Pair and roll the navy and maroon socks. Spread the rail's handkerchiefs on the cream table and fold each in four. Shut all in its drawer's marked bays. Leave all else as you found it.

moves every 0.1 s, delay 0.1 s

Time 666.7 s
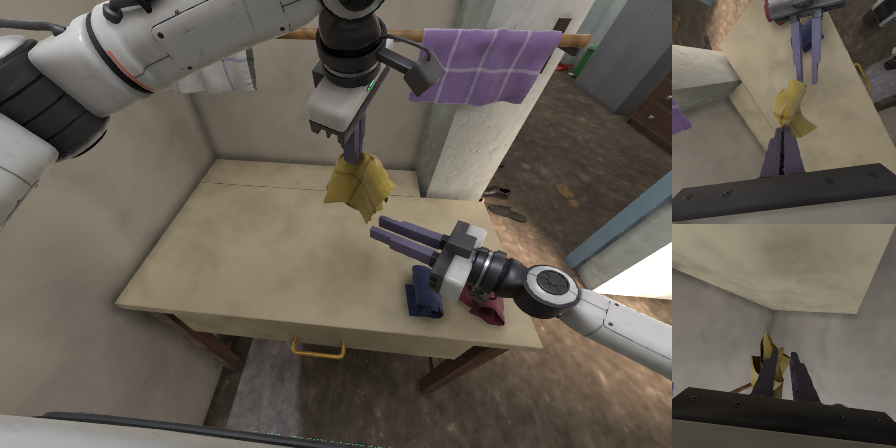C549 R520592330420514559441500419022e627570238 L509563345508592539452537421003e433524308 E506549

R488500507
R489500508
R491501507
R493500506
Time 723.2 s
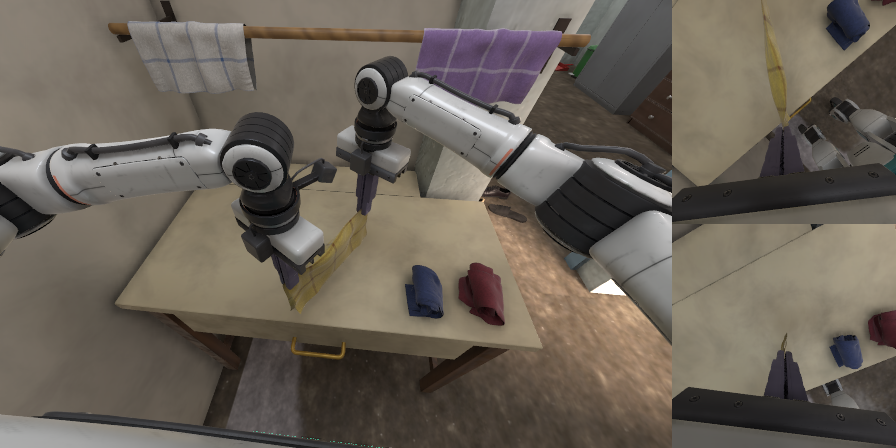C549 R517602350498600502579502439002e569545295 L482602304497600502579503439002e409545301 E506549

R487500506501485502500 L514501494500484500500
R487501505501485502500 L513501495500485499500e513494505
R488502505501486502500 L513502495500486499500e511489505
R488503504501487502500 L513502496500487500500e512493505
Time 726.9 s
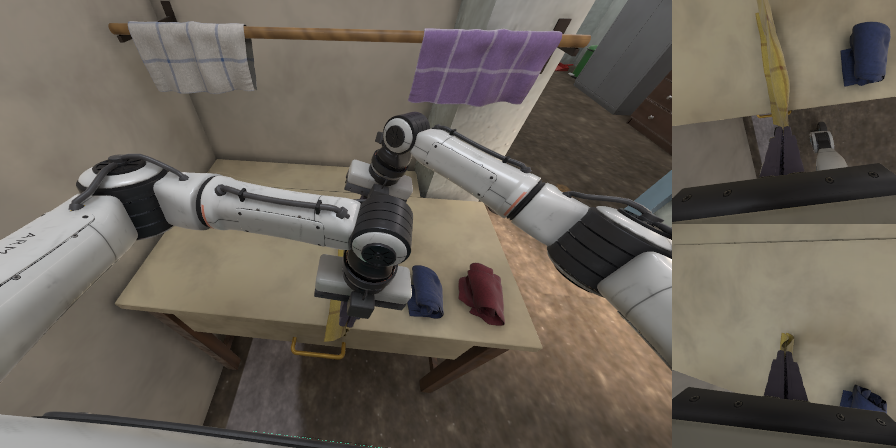C549 R513619351471596503595529489002e580559290 L507619294488599501599512488002e441552307 E506549

R514513499500500506500 L514513499
R514514499501500506500 L514513499500500502500
R513514498501500505500 L513514498
R512514498501500505500 L513514498500500501500
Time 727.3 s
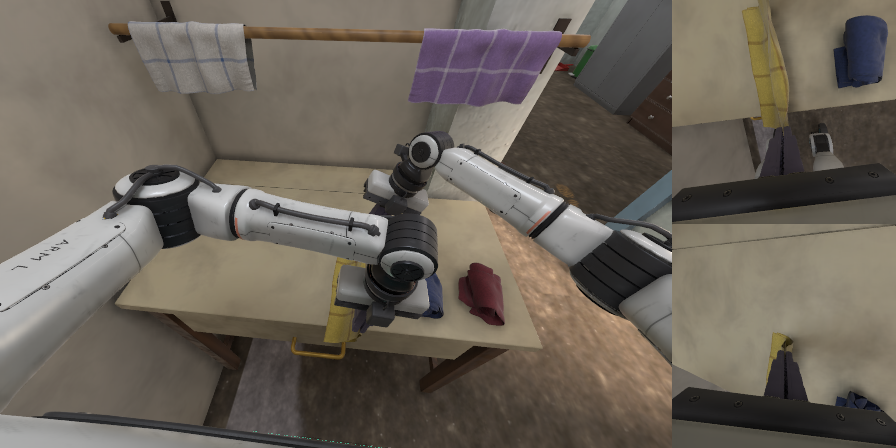C549 R520625350462593504592538489002e588564285 L513625293485599502598515488002e450555305 E506549

R512514499500500505500 L512514499501500501500
R512514499500500505500 L512513499501500502500
R512513499501500504500 L512513498
R512512499501500504500 L512512498500500501500
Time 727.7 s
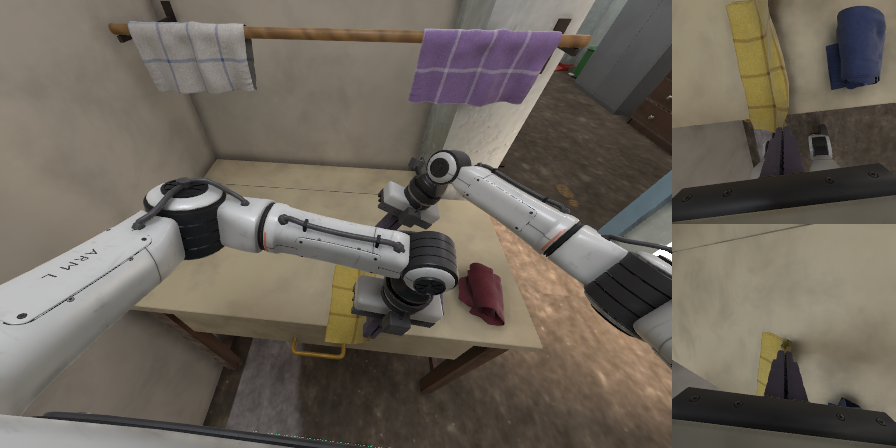C549 R525631349455589504589545489002e592568281 L519631292482598502598518489002e457558303 E506549

R511511498500500505500 L511512499500500501500
R510512498500500505500 L511511500500500501500e516502495
R511511499501500504500 L510510499501500501500e515501495
R510509499501500504500 L509508499501500501500
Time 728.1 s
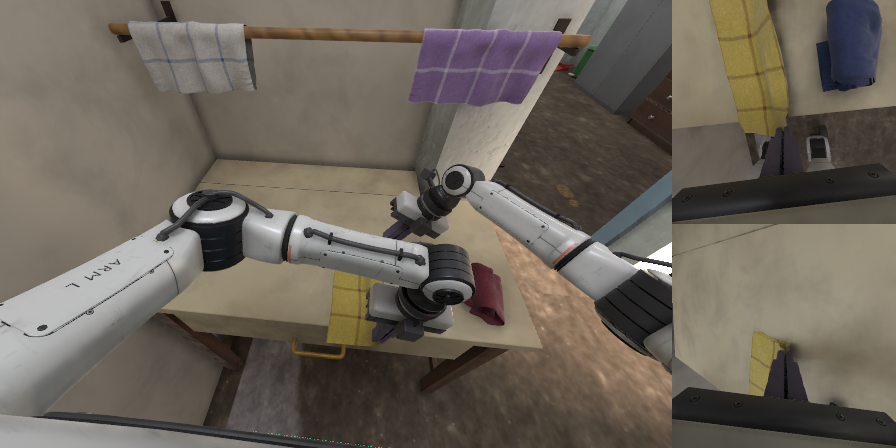C549 R530636349449586505585551490002e596572277 L524637292480598502597520489002e464560301 E506549

R509506499501500504500 L509507499500500501500
R509505499500500503500 L509505499500500501500
R508503500500500503500 L508503498500500501500
R504502499 L505501499
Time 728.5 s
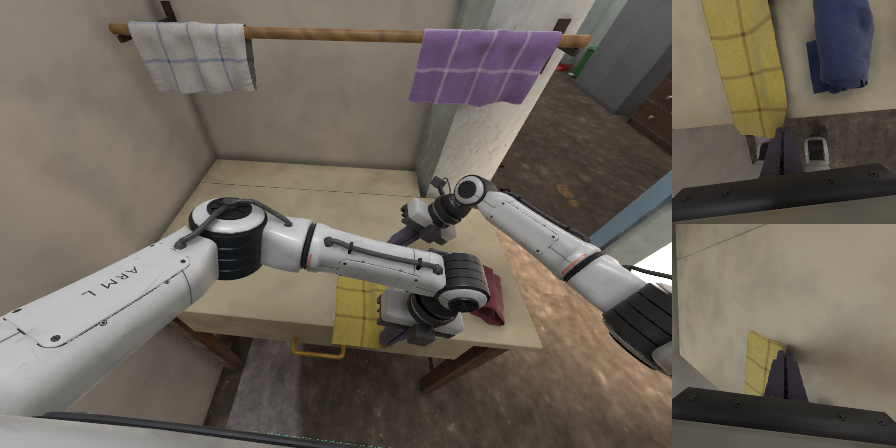C549 R535640348445583506583556491002e598574274 L528640291478598502597522489002e469561298 E506549

hold
hold
hold
hold
R501499500500500501510 L500500500500500500506
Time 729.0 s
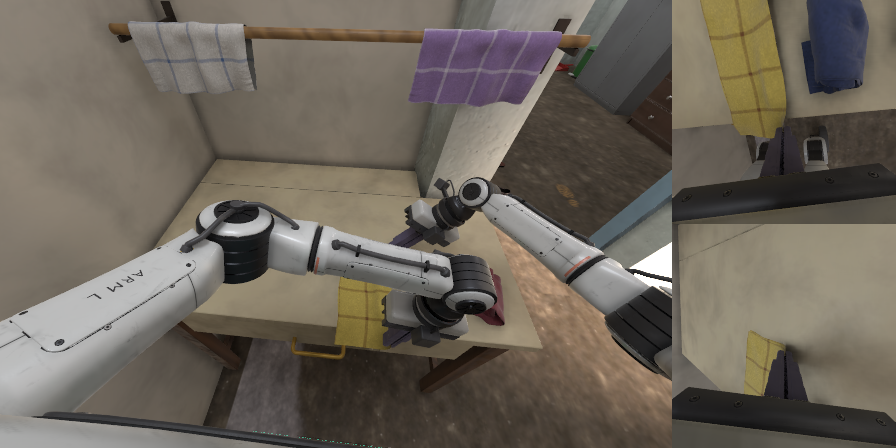C549 R536640348443582506582557491002e598574273 L529640291478597502597523489002e471561297 E506549

R501498500500500501515 L501499500500500500515
R502498500
R501498500500500500522 L502499500500500500522
R501498500 L502499500
